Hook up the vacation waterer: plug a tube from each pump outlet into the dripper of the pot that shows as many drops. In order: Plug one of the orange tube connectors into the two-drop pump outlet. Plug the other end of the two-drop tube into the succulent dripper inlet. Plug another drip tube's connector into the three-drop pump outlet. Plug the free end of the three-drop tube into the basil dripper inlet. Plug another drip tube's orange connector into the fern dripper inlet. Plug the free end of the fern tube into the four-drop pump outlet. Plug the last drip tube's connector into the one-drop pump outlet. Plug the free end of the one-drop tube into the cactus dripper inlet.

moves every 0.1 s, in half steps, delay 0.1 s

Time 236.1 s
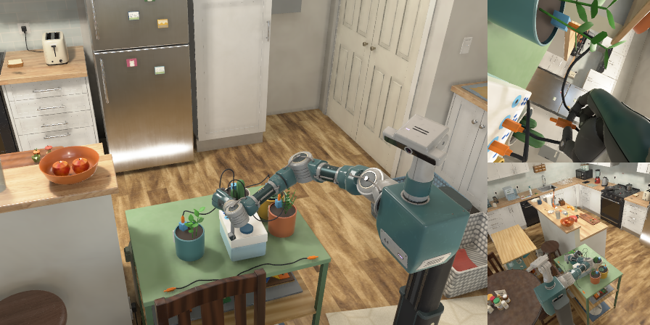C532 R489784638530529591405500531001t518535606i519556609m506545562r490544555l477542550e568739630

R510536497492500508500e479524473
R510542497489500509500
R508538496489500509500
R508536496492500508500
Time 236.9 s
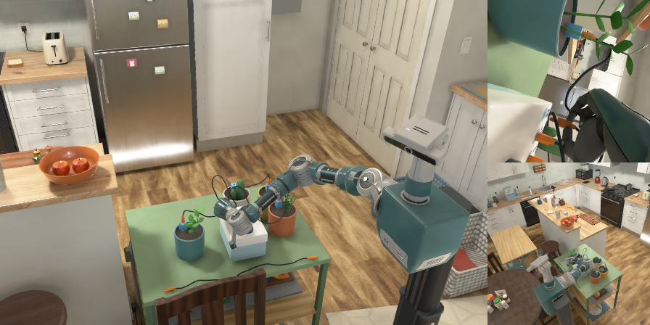C532 R491798637527540588405495531001t518535606i519556609m506545562r490544555l477542550e569743629

R506502500
hold
hold
hold
R502500496
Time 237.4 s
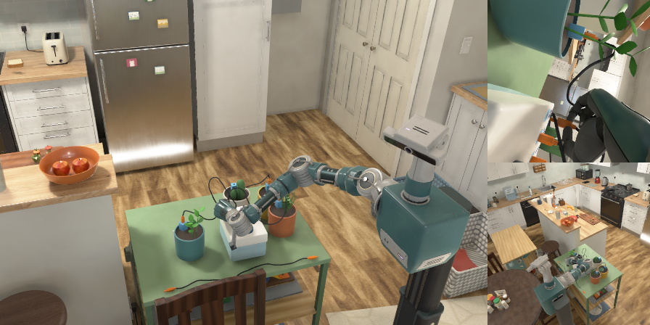C532 R491798637527540588405495531001t518535606i519556609m506545562r490544555l477542550e569743629

R500500492498500502500
R498500492
R500502492
hold
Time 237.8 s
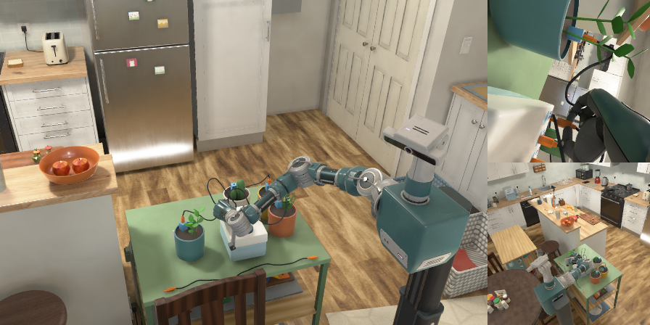C532 R490798636527540588405495531001t518535606i519556609m506545562r490544555l477542550e569744628

R504500498
hold
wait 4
R506502498
hold
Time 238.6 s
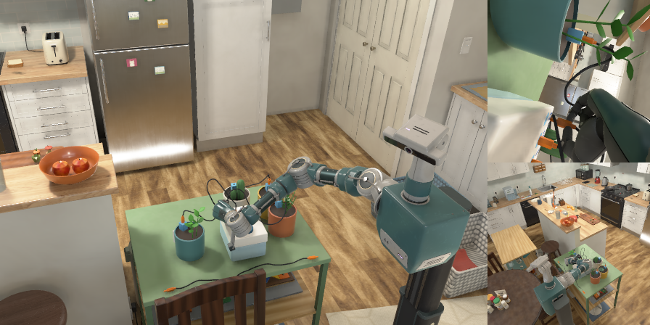C532 R489799635527540588405495531001t518535606i519556609m506545562r490544555l477542550e568744628

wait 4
R506500500
R506502502
R506504506
R506506508
R506506508
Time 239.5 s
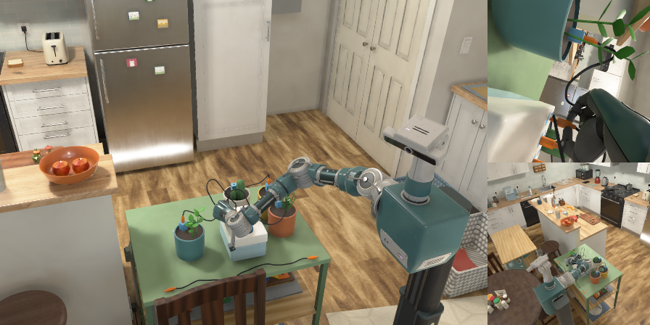C532 R490799635527540588405495531001t518535606i519556609m506545562r490544555l477542550e568744628

R506504506500500502500
R506504504502500504500
R508506502504500508500
R508508498503500510500
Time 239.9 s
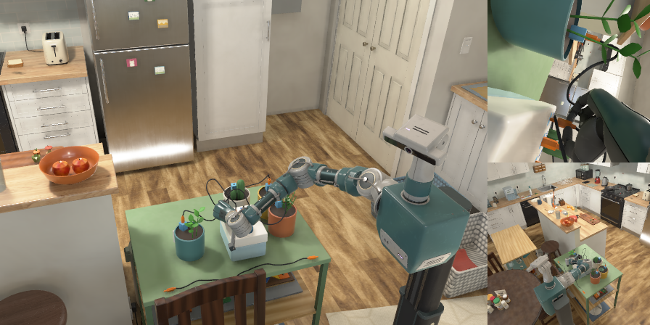C532 R490800637526540588405493531001t518535606i519556609m506545562r490544555l477542550e569745628

R508510496503500510500t502517491i503483488m500500501l501500501
R508514496502500508500t503519489i504480486
R506518498500500502500t504522486i505478483
R506520498t505524484i506476481
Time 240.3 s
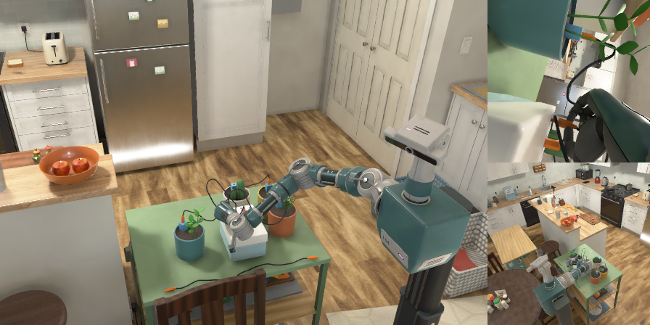C532 R490801636523540589406485531000t516535606i519556609m506545563r490544555l478542551e569746628

R506516500500500496500t506527481i506474478
R506516500t507528479i507472476
hold
hold
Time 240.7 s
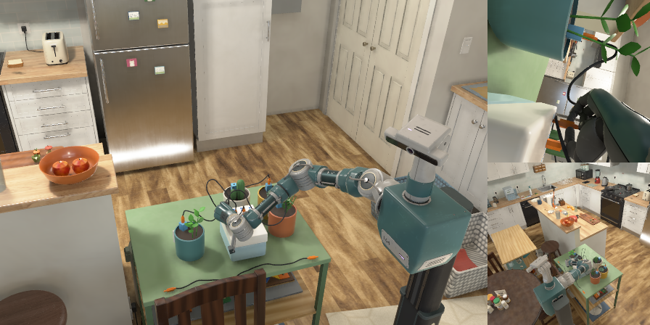C532 R490802636524540589406486531000t514536605i518556609m506545563r490544555l478542551e569746627

hold
R504502500497500490500
R502494502495500484500
R502488502497500488500
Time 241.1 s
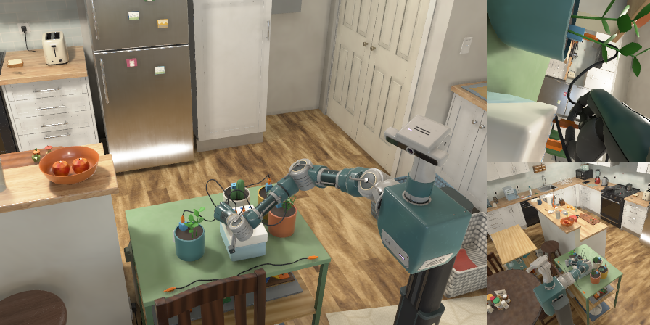C532 R490802636525540588406489531000t514537605i518557609m506545563r490544555l478542551e569746628

R506486500
R508488498t506525482i507474479m500500499l500500499
Rt505521486i505477483m500501498r500501499
Rt504518489i504480487r500501498l500501498
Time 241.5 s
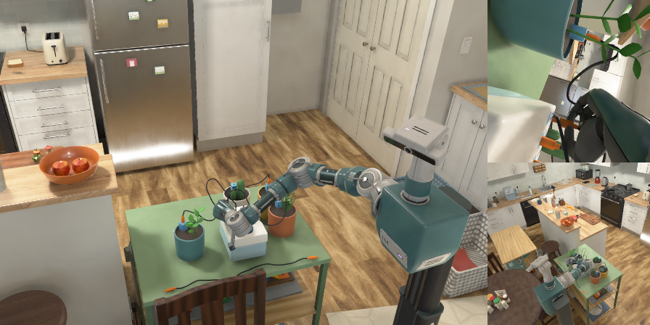C532 R490799637527540588405495532000t516536606i518556609m506545563r490544555l478542551e569744628

Rt503514492i503483490r500500499l500500499
Rl501500500
Rm500499501r500500501
hold
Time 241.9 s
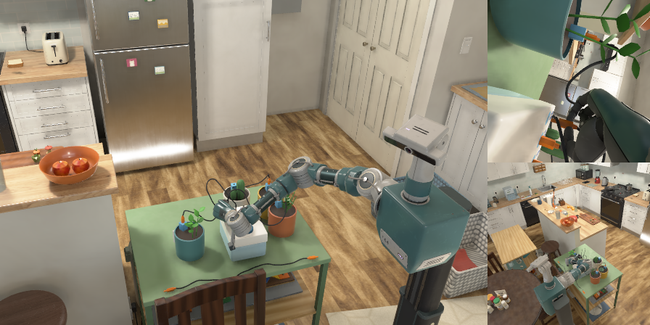C532 R490799637527540588405495532001t516535606i519556609m506546561r490544554l478542549e569744628

hold
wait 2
R504504502
R504506504
R504506504
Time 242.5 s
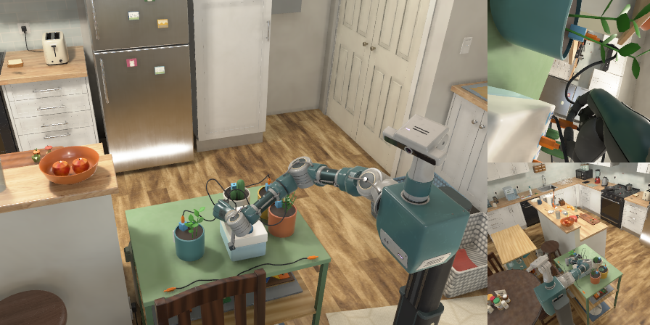C532 R490800637527540588405495532000t516535606i520556609m506545562r490544555l478542550e569744628

R504506502
R506510500
R506510500
hold
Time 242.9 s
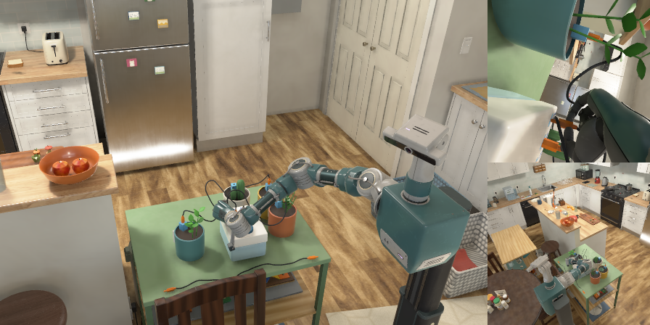C532 R489801637527540588405495532000t516535606i520556609m506545562r490544555l478542550e569745628

R506506500t504518490i503481487m500500501r500499501l500499501
Rt505521487i504479484
Rt506523485i505476482
Rt506526482i506475479
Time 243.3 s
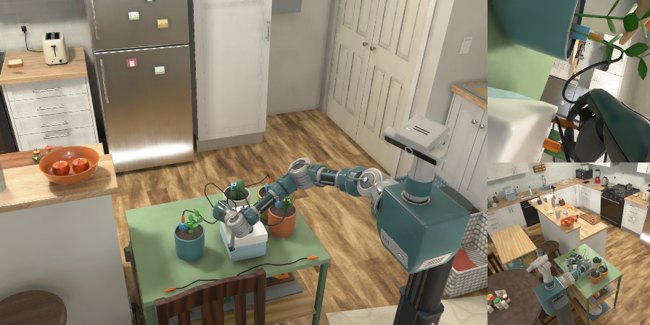C532 R489801638527540588405495532000t515535606i519556609m506545563r490543556l478542551e569745628

Rt507528480i507473477
Rt507529478i507472475
R504502500
R506496500
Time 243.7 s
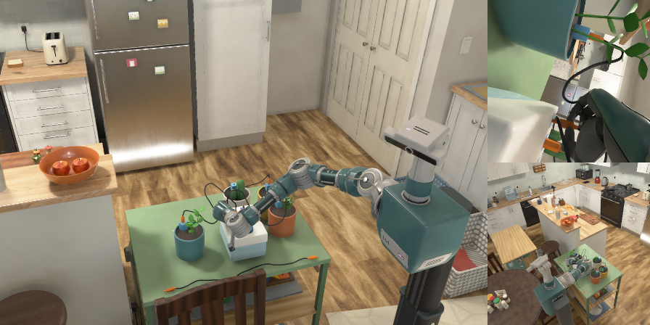C532 R489801638527540588405495532000t515536606i519556609m506545563r490543556l478541551e569745628

R506492500
R504492498t507527481i507473478r499500499
Rt506523485i506476482m500501498r499501498l500501499
R504502496t505519488i505479486
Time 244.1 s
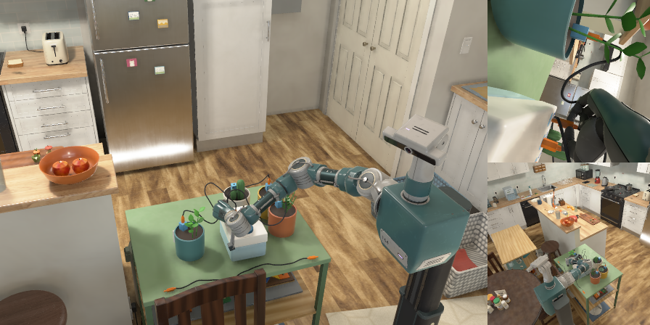C532 R489800638527540588405495532000t515536606i519556609m506545563r490543556l478541551e569745628

R504506500t504516491i504483489l500501499
R504508502t504515492i504484490
R506508502m500499501r500500501l501500501
R506506500t504516491i504483489
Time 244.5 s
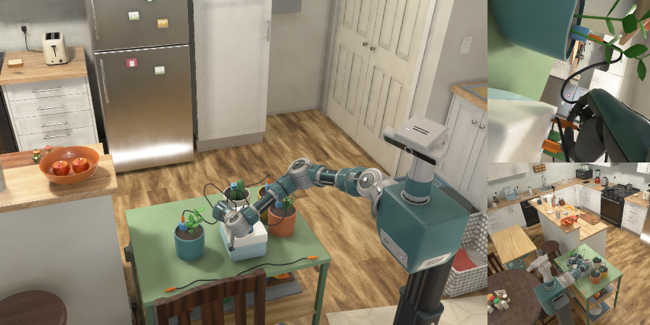C532 R489801637527540588405495532001t515535606i518556609m506546561r489544554l477543550e568745628

Rt504519489i504481487l501499501
Rt505522486i505478484m500500501
Rt506525484i506476481
Rt507527481i507473478
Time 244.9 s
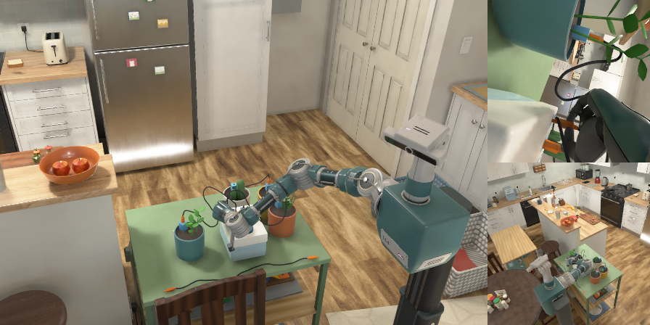C532 R489801637527540588405495532000t515535606i519556609m506545562r490544556l478542551e568745628

Rt507529478i507472475
hold
Rt507529478
hold
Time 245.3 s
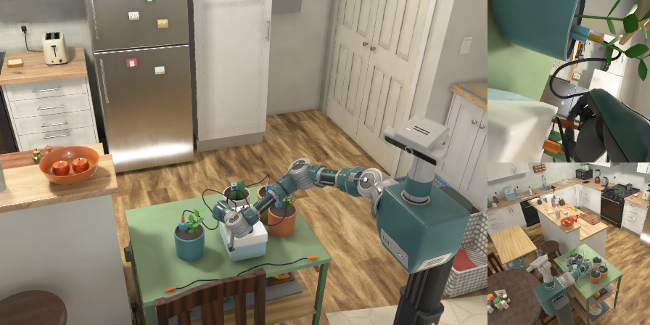C532 R489801637527540588405495532000t515536606i519556609m506545562r490544556l478542551e568745628

hold
hold
hold
hold
